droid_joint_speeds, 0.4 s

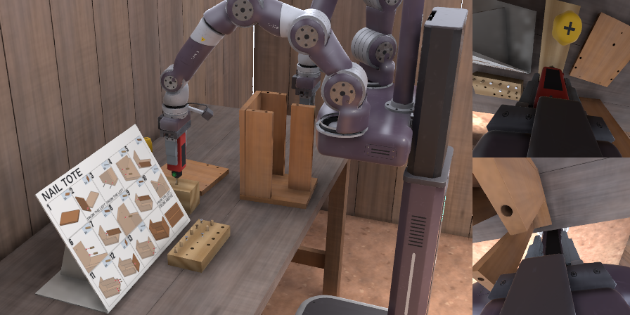R joints -44 -5 30 134 0 20 44, 214 -39 974, 1 0 -100, 1 -100 0, 39. L joints 8 35 23 85 1 36 -7, 498 250 917, 2 0 -100, 4 -100 0, 46. Torso joints 730. Base. Camera -247 1693 1663, 33 -84 -42, -93 -37 0

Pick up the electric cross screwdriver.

[-0.01, -0.01, 0.00, 0.01, 0.00, 0.00, 0.01, 0.59, 0.01, -0.21, -0.07, 0.09, 0.00, 0.19, -0.01, 0.62, 0.000, 0.000, 0.000, 0.000]
